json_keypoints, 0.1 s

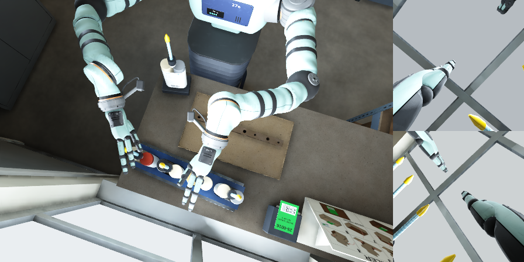R 691 -112 427, 41 23 -88, 77 44 47, 24, tips 46 87 62, 22 118 85, 3 129 86. L 718 87 427, 47 0 -88, -88 1 -47, 25, tips 46 -87 62, 23 -121 81, 4 -128 86. Base. Camera 721 90 1061, -20 -7 -98, -31 95 0
{"right": {"points": [642.3, -140.3, 532.7, 674.3, -122.0, 416.4, 707.8, -102.9, 436.9], "thumb": [46.4, 87.2, 62.3], "index": [22.2, 117.9, 84.7], "middle": [3.4, 129.2, 85.6]}, "left": {"points": [662.1, 86.9, 533.1, 698.7, 87.3, 416.7, 738.2, 86.9, 437.7], "thumb": [46.2, -87.3, 62.3], "index": [22.9, -120.9, 81.0], "middle": [3.8, -128.4, 85.7]}, "base": [0.0, 0.0, 0.000]}

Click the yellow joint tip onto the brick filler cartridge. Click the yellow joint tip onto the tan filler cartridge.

{"done": true}
